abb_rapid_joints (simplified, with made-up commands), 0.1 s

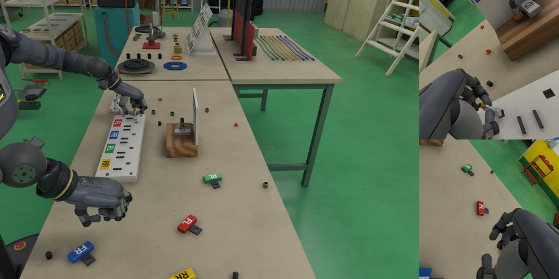R joints 50 109 -63 126 -92 33 -172, 401 -419 126, 6 1 -100, 96 26 6, 14, tips 17 27 107, 18 67 108, 6 44 74, -10 40 67, -21 39 60. L joints 44 52 -56 129 30 -85 64, 481 186 54, 5 0 -100, -100 1 -5, 0, tips 18 -35 106, 19 -54 108, 7 -45 63, -10 -43 56, -22 -42 51. Torso joints 654. Base. Camera 475 -925 621, 22 82 -52, 97 -24 3
T_ROB_R: MoveAbsJ [50.2,109.3,-63.4,126.1,-92.4,33.5,-172.0], v10, fine, tool0;
T_ROB_R: g_MoveTo 13.5;
T_ROB_R: Set_thumb [17.1,26.7,106.6];
T_ROB_R: Set_index [17.6,66.8,107.8];
T_ROB_R: Set_middle [6.2,43.5,74.4];
T_ROB_R: Set_ring [-9.9,39.9,66.5];
T_ROB_R: Set_little [-21.5,39.1,59.9];
T_ROB_L: MoveAbsJ [43.8,51.8,-56.4,129.3,29.6,-84.8,63.7], v10, fine, tool0;
T_ROB_L: g_MoveTo 0.0;
T_ROB_L: Set_thumb [17.8,-34.6,106.2];
T_ROB_L: Set_index [18.7,-54.4,108.0];
T_ROB_L: Set_middle [6.5,-44.6,62.8];
T_ROB_L: Set_ring [-9.9,-43.3,55.8];
T_ROB_L: Set_little [-21.7,-41.6,51.3];
Set_torso [654.4];
Set_base [0.0,0.0,0.0];

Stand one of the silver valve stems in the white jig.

T_ROB_R: g_MoveTo 13.6;
T_ROB_R: Set_thumb [17.1,26.6,106.6];
T_ROB_R: Set_index [17.6,66.9,107.8];
T_ROB_R: Set_middle [6.2,43.5,74.6];
T_ROB_R: Set_ring [-9.9,40.0,66.7];
T_ROB_R: Set_little [-21.3,39.1,60.0];
T_ROB_L: MoveAbsJ [43.5,52.1,-56.4,129.2,29.3,-84.2,63.7], v30, fine, tool0;
T_ROB_L: g_MoveTo 0.5;
T_ROB_L: Set_thumb [17.9,-40.4,103.7];
T_ROB_L: Set_index [19.9,-48.8,105.3];
T_ROB_L: Set_middle [6.5,-44.6,62.7];
T_ROB_L: Set_ring [-10.1,-43.6,55.6];
T_ROB_L: Set_little [-21.1,-40.7,52.0];
